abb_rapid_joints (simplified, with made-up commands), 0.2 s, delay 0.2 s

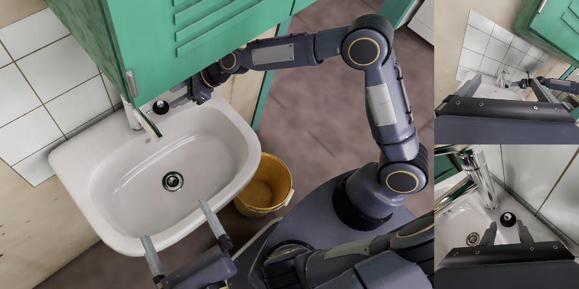R joints -21 48 -2 81 27 20 121, 626 75 1000, 45 57 -68, 78 -62 -1, 44. L joints 66 -36 -12 133 75 86 86, 276 335 1235, 97 -25 -7, -21 -91 37, 110. Torso joints 519. Camera 128 414 1862, 31 -34 -89, -67 -74 5
T_ROB_R: MoveAbsJ [-20.9,48.2,-1.7,81.4,26.7,19.9,120.9], v10, fine, tool0;
T_ROB_R: g_MoveTo 43.5;
T_ROB_L: MoveAbsJ [66.0,-36.5,-11.9,132.6,74.6,86.1,85.6], v10, fine, tool0;
T_ROB_L: g_MoveTo 110.0;
Set_torso [518.9];

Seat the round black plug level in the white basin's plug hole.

T_ROB_R: MoveAbsJ [-21.4,53.5,-1.7,76.7,27.1,19.3,121.1], v150, fine, tool0;
